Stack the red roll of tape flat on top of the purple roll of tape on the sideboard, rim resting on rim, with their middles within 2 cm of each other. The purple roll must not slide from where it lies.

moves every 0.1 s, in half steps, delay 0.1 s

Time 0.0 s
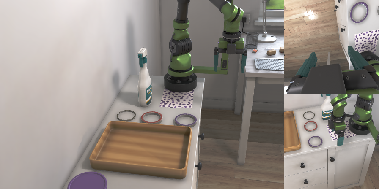C529 R578642540500600500402500522094e541562605

hold
R488506499
R470516496
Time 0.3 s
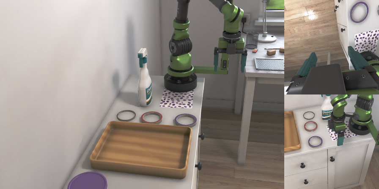C529 R577643540500600500402500522094e541562605

R448528494
R429538491
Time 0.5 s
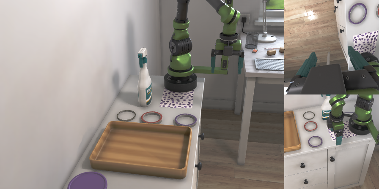C529 R572646539500600500402500522094e540562605

R417544490
R412548492500500500482
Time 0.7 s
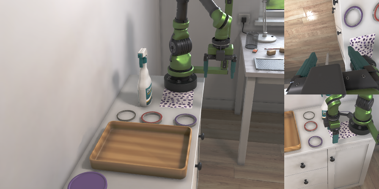C529 R563650538500600500402500522094e539562606

R412548492
R411548489500500500478
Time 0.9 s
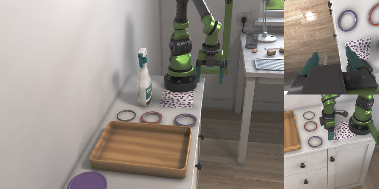C529 R556654538500600500402500522076e539562605

R411546489
R413546490500500502478
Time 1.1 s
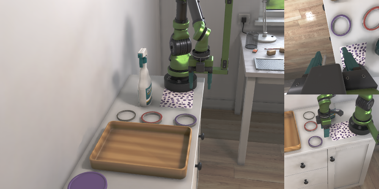C529 R544661536501600500402501522058e538562602

R413546490
R413548490
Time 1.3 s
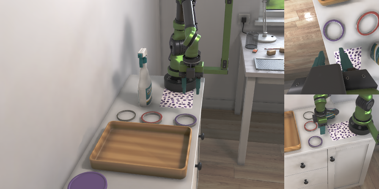C529 R537664535500600500402500522040e538562600

R413548490
R413546490
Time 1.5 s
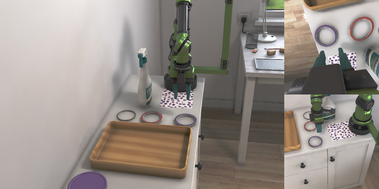C529 R525671534500600500402500522040e537564593

R419542490
R430536494
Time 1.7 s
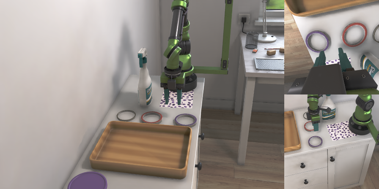C529 R516676533500600500402500522040e535566587

R448528494
R462520495
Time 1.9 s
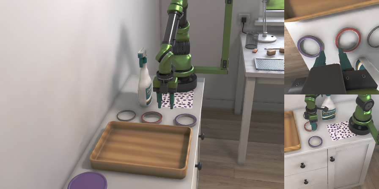C529 R510679533500600500402500522040e533567583

R476512497
hold
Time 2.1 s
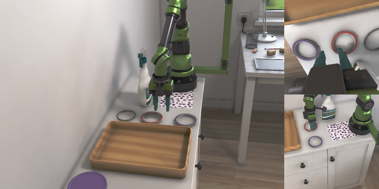C529 R507680532500600500402500522040e532568582

hold
R502502500
R500518500
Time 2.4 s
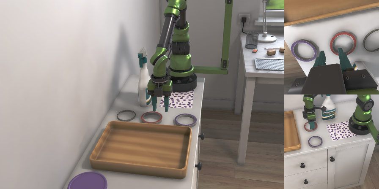C529 R507680532500600500402500522040e532568581

R500536500
R500544500
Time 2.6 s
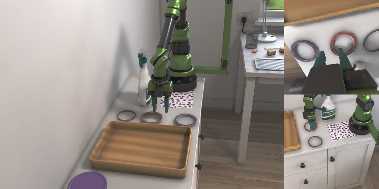C529 R507683532500600500402500522040e532569579

R502542500
R500536502
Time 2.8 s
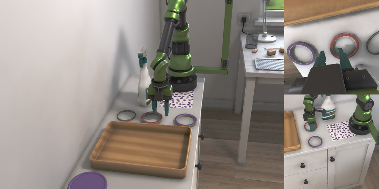C529 R507688532500600500402500522040e531571575

R500526502
R500514500
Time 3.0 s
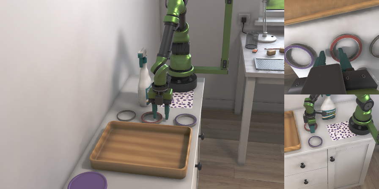C529 R507692532500600500402500522040e530572573

hold
hold
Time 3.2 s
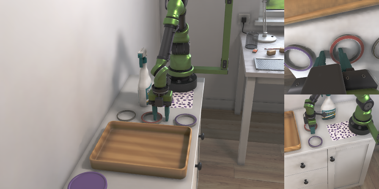C529 R507693532500600500402500522040e530573573

R500498500500500500460
hold
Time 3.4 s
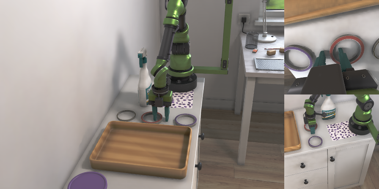C529 R507693532500600500402500522040e530573573

hold
hold
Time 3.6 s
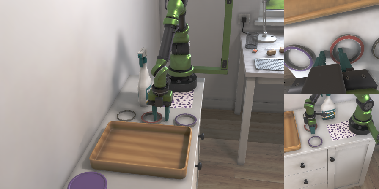C529 R507692532500600500402500522040e530573573

hold
hold
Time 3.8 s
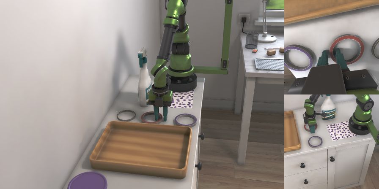C529 R507692532500600500402500522012e530573573

hold
hold
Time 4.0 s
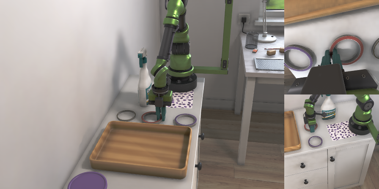C529 R507692532500600500402500522010e530573573

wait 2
R500480498
R504456498
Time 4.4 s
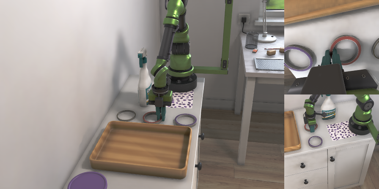C529 R507691532500600500402500522009e530572574

R527442493
R552444490
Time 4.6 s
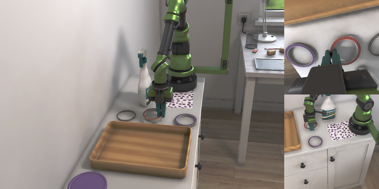C529 R510685532500600500402500522009e532569579

R572464485
R585486482
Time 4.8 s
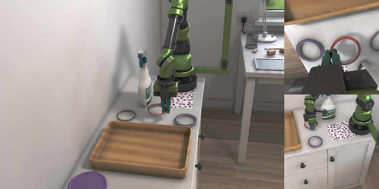C529 R517680530500600500402500522009e535568582

R591498481
R591502481
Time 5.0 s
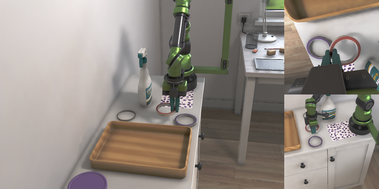C529 R527680528499600500402499522009e538568582

R581506481
R566508486
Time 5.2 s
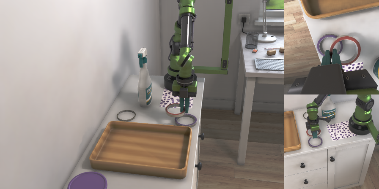C529 R536681526499600500402499522009e541568581

R548508490
R531506494
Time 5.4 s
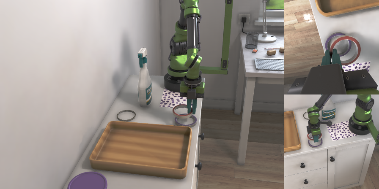C529 R541681525500600500402499522009e543569580

R516504498
hold
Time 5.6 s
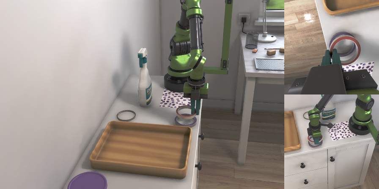C529 R543682524500600500402500522009e544569579

R500500500
hold
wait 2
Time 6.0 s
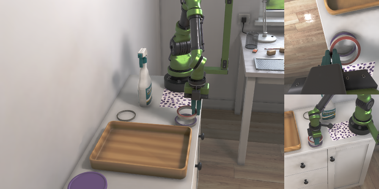C529 R543682524500600500402500522009e544569579

R500514500
R500526498
R498530498
